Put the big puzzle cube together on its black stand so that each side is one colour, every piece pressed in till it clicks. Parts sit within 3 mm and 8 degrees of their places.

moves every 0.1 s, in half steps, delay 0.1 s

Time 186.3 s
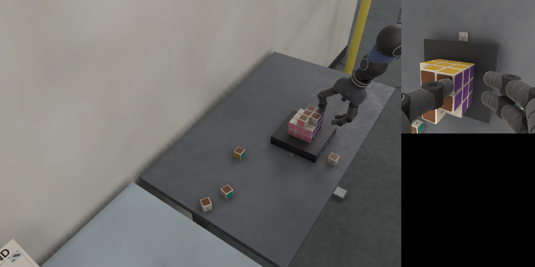C544 R602716491473593524573536442038t500469676i515530678m485530678e731619473

R497522497t500498501
R496520499
R496520499
Rt500498502
hold
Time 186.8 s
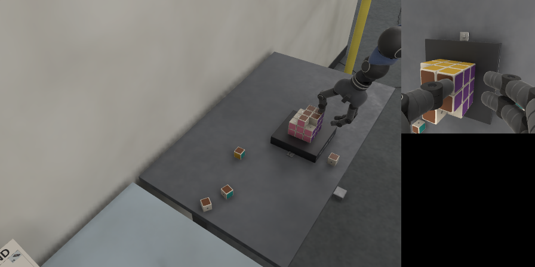C544 R602717491471592525573538443039t500469675i515530678m485530678e732620473

R496518499
R495508496t500497503
R491498495
R474480484496494493500
R453462469496490493500t500497502
R425456452498484493500t500500499e421442514
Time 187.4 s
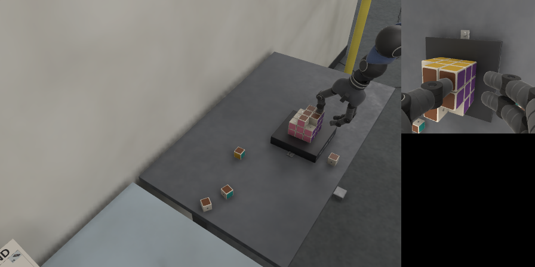C544 R600716490473593524574536444041t500467678i515530678m485530678e728618474

R406464438498478493500t500502499e397438515
R393476432498474493500e382448517
R391488432498474493500t500501499e379458514
R391498432498474493500
R389504431499472496500
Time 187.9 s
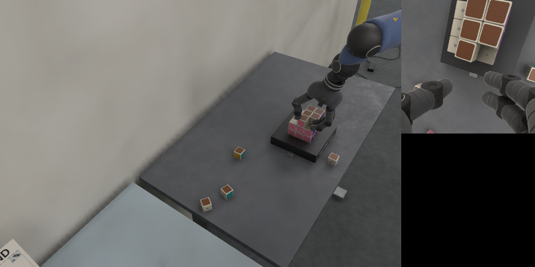C544 R574709474475595517586530459040t500468677i515530678m485530678e699602478

R391512432499472498500e381490506
R393516432497472497500e381492500
R393520432497472497500e382498496
R392524434499474498500
R392526434498474499500
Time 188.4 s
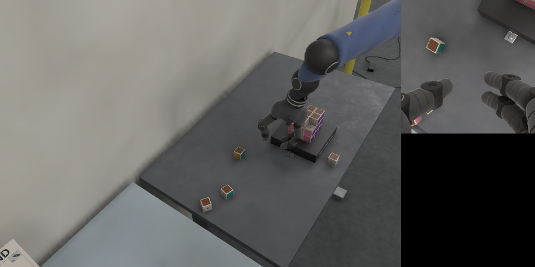C544 R541713454477597508596524485040t500468676i515530678m485530678e656597477

R392530434496472499500e387520487
R394534435496472499500e388522483
R394534435498474499500e389526479
R396536435498474501500e393528474
R396538435498472501500m500501500e396532471
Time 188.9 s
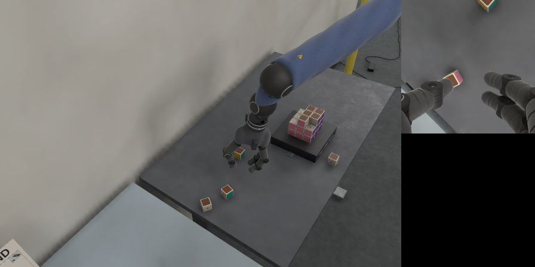C544 R512723436479598500597521509040t500468676i515530678m485530678e623601470

R398536438498474501500
R403536440499476502500
R424530454499482504500
R451520469499490504500
R477506487499496502500
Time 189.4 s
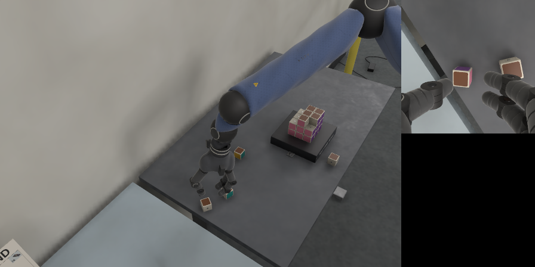C544 R489732422480598494594521528040t500468676i515530678m485531678e602608462

hold
R501498498
hold
R499502498
R499516496
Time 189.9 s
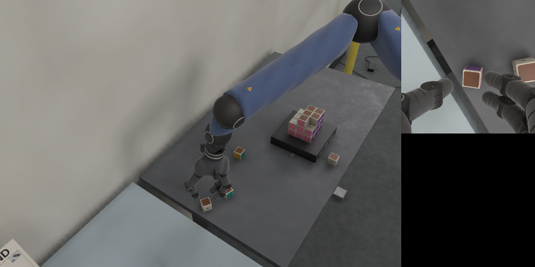C544 R486733420480598493593521530040t500468676i515530678m485531678e599610461

R499532496
R499538496
R499534498m500499500
R499526498t500503499i500498500m500497499
R499514498t500503500m500496500e496510501
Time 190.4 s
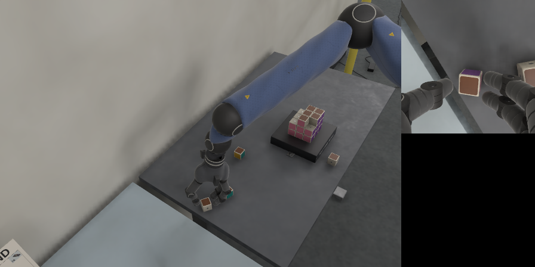C544 R485742419480598493593521530040t500468676i515530678m485531678e597616462

R501506498t500504500i500496500m500495500e496504499
R501502498t500504500i500496500m500495500
Rt500504500i500496500m500495500
R501500498t500501500i500496500m500499500
Rt500499500i500496500
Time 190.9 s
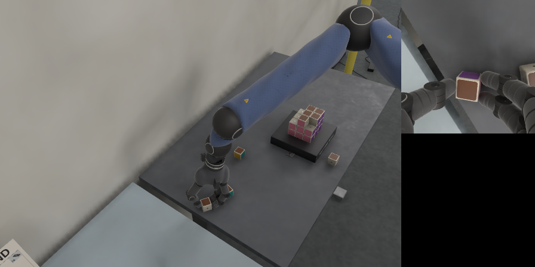C544 R485744419480598493593522530031t500472676i515526678m485525678e596616461

Rt500502499i500499500m500497499
Rt500506498i500498499m500495498
Rt500509498i500497499m500494499
R501496498500502500500m500495499
R504486499500504500500i500496499
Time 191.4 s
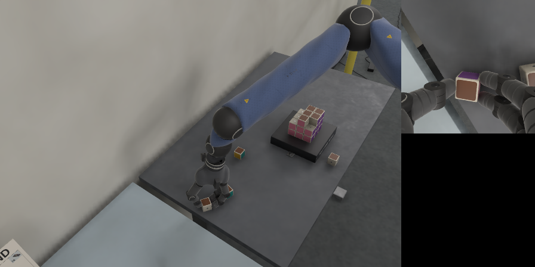C544 R485744419480598493593522530029t500473676i515525678m485524678e597616462

R511472503500508500500m500494498
R531448514499524496500i500495498m500493498
R555430525496542493500t500506498
R576428538495560490500
R591434544493570488500e570468525
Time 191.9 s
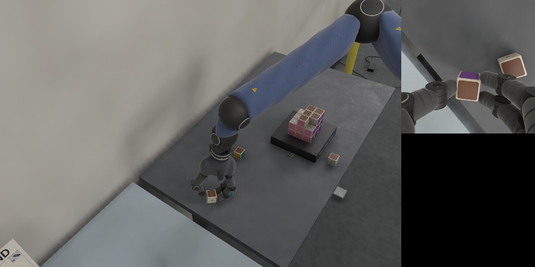C544 R492734423481598496597520512028t500474676i515525678m485524678e604611464

R599440546494574486500
R600446549496574486500
R602452550498574487500
R603454552500574487500e576478519
R603456552501574490500e578480517
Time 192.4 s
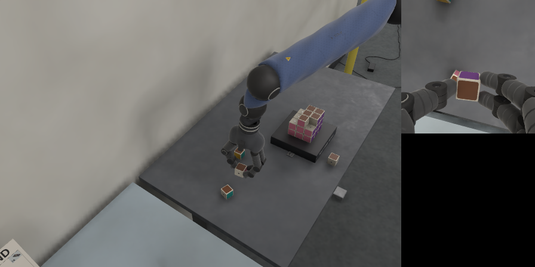C544 R519719437489599501584510446028t500474676i515525677m485524678e626604472

R605460555503576490500e580486518
R606464557505576491500e577488515
R606470557505576491500e578490513
R605472559507576492500e578494511
R605478561508574494500e578490505
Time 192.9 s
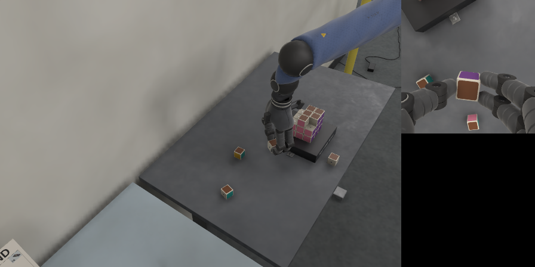C544 R548709453498600508529508405028t500474676i515525677m485524678e650599477

R602486564510574495500e573458486
R598494563510572495500e562426467
R589506566511570497500e546418458
R580518568513566498500e537452474
R560526558511550499500e528496498
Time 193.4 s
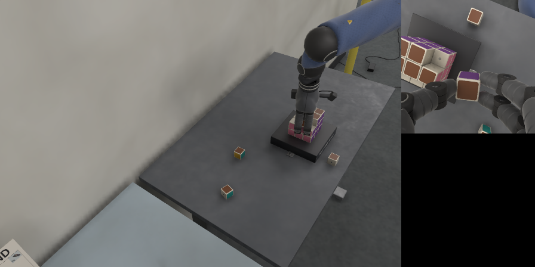C544 R575707471508599513462515409028t500474676i515525677m485524678e669585472

R535528542506530500500e516518511
R515516519504514499500
R503502503
hold
hold
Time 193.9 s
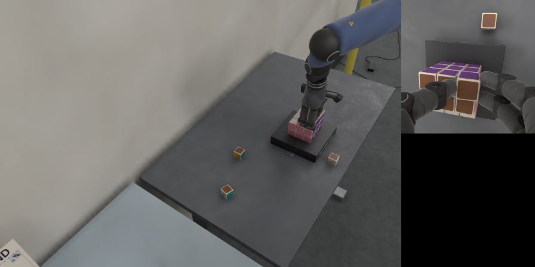C544 R584713481512598516439520423028t500474676i515525677m485524678e674585472

hold
hold
R500496506490496512500
R500496513484492520500
R504500514489494517500
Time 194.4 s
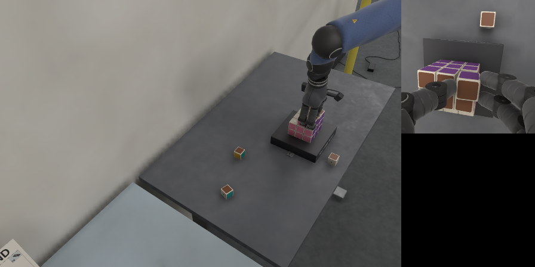C544 R584713482507599512440514421028t500474676i515525677m485524678e677587473

R502504509
hold
R498500499t500505499i500496499m500495499
R501500502t500501500i500498500m500498500
Rt500499500i500501500m500501500
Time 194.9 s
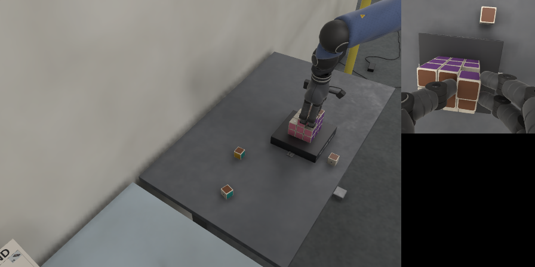C544 R584713484502600509441508420028t500474676i515525677m485524678e685591474

R501500502502500499500t500497500i500502500m500502500
R500502500506500493500
R497506497514500488500
R493508494525500480500e414468487
R492510491530500478500m500499499
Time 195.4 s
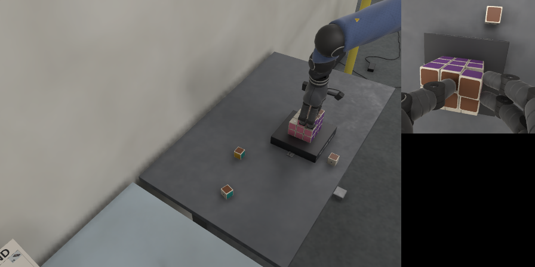C544 R584715485508599515442517420034t500472676i515529678m485527678e680589474

R494512492530502478500
R498510493522502484500e410478479
R497504495514500489500e434476478
R500502494508500494500e458480481
R497498491501500498500t500499500i500501500m500501500e481486486
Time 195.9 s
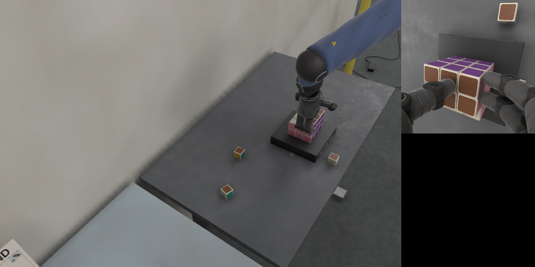C544 R583717484522591535446541426034t500471676i515528678m485527678e654579467

R493488488487500509500e535498502
R491480481478500516500t500499500i500501500m500502500e575508516
R486484469483500514500m500503500e547508512
R479492458t500499500i500501500
R478498468t500499500
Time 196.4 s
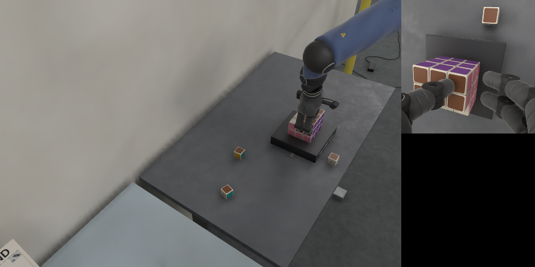C544 R581715479514596524443528423037t500470676i515529678m485529678e662579467

R489502486
R501510498
R504516501
R502518501t500499501
R501522502
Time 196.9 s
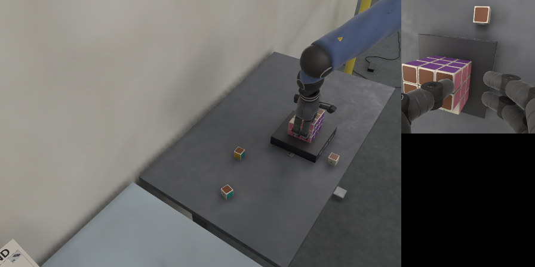C544 R578716476515596525444529423039t500469675i515530678m485531678e659579467

Rt500498502
hold
hold
R503510503
R504498501494496505500t500501501i500498500m500498500
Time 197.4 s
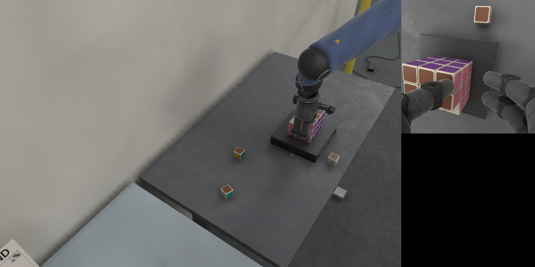C544 R578716476516595526444531423038t500469675i515530678m485531678e657579467

R509476492491486503500t500504500i500495499m500495499
R518458482487474500500t500505499i500494499m500493499e554480493
R534460471485452495500t500506499i500494499m500494499e567480493
R546476464481432492500t500497501i500503501m500502501e577494500
R553502470477424493500i500504501e583512508
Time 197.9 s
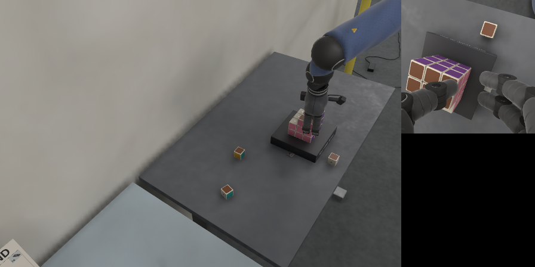C544 R584710472512597521468523408027t500475675i515524677m485524677e667576466

R552522478476420495500e581524514
R551536482478418496500e576534519
R547542483480418498500e570540519
R540546485481420501500e568556525
R538548486483422501500e577596544
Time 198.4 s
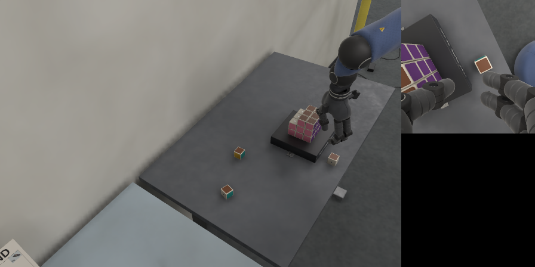C544 R598720467504600506550503413036t500470676i515528678m485528678e691584470

R530552490484424504500e574612547
R527556494486428506500
R517550493490444505500e539566522
R509536492494464505500e525564520
R504520495498482501500e521544515
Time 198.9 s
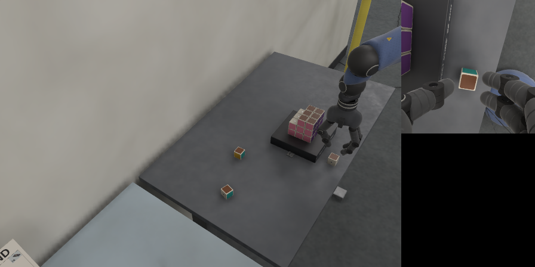C544 R604733465500600496588498452036t500470676i515528678m485528678e703603477

R502506499
hold
hold
R499512498e507530511
R498528499499498502500e506554516
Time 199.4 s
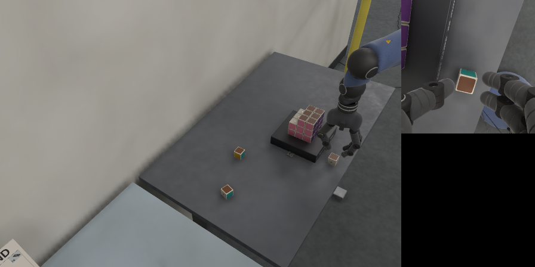C544 R605735465500600496590498456036t500470676i515528678m485528678e705608479

R500538500e504546514
R501534498e500528508
R499524496502500501500t500503500i500498500m500498500e500520506
R499514496i500497500m500497500
R499506496t500504500i500496500m500495500
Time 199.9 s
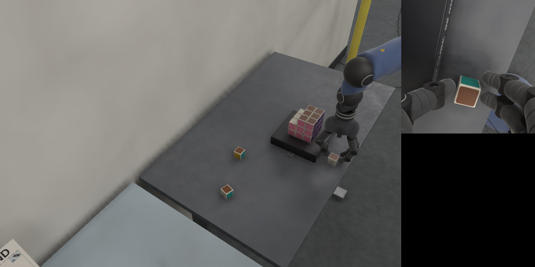C544 R605744465499600496590499457031t500473676i515527678m485527678e704617482

R501504498t500504500i500496500m500495500
Ri500496500m500495500
R499500498t500498501i500496501m500501500
Rt500501500i500499500m500498499
Rt500504499i500498499m500495498
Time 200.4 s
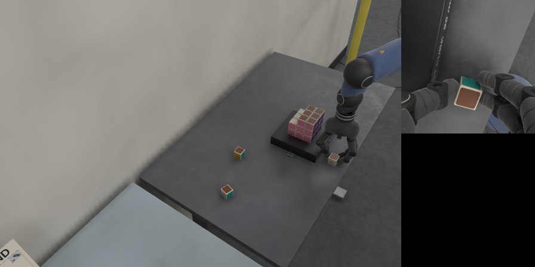C544 R605745465499600496590499457025t500476676i515522678m485525678e704618482

Rt500508498i500496498m500492498
Rt500508497i500495498m500491498
R501496498t500508498m500490498
R501484498500496500500i500497499
R498466499500492500500m500489497
R493434502502476501500t500508498i500498500m500488497
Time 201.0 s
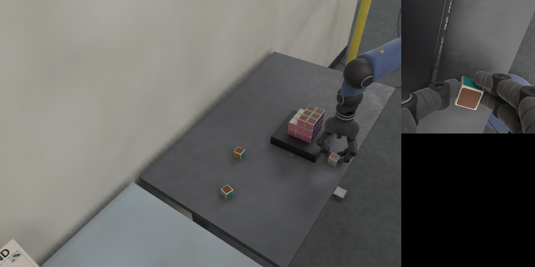C544 R605743465499600495591499459020t500478676i515517676m485525679e705616482

R489406509502460501500e506448481
R480390519502444501500
R470388529502434499500
R458396542502430499500
R448406553502430499500e457440483
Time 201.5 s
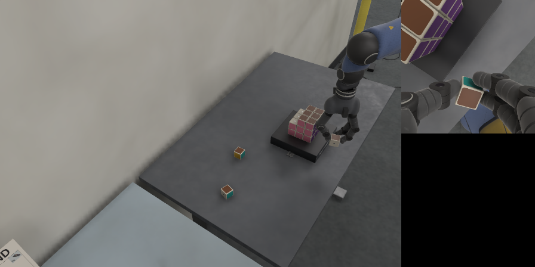C544 R600720470500600497600500499019t500479676i515515676m485525679e704604477

R439420565502430501500t500506498i500501500m500489497e442444485
R432434573502430499500e432456490
R428462579502430499500e418470496
R428490581502430499500e412482501
R436526573502432501500e420502507
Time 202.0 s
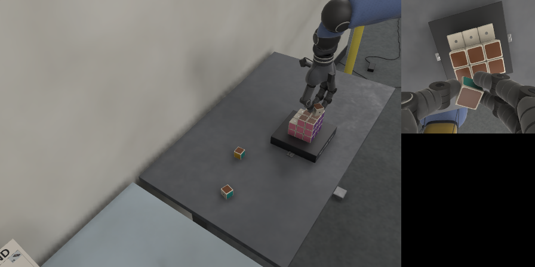C544 R581701491502600499575499566020t500479676i515516676m485525679e682589474

R453552559504438501500m500488496
R475558534504454501500
R492548512504474501500
R500528500504488501500
R501508496502496501500
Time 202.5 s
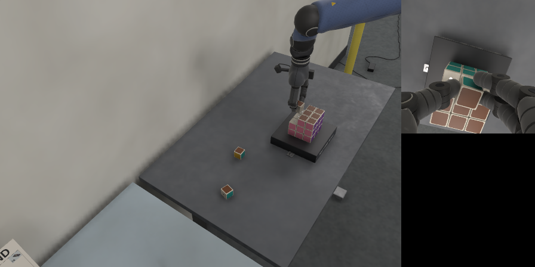C544 R573712502503600500541499591020t500478676i515516676m485525679e672592476

Rt500508497i500499500m500488496
hold
R501500498
R504510495501498498500
R505520489502496494500
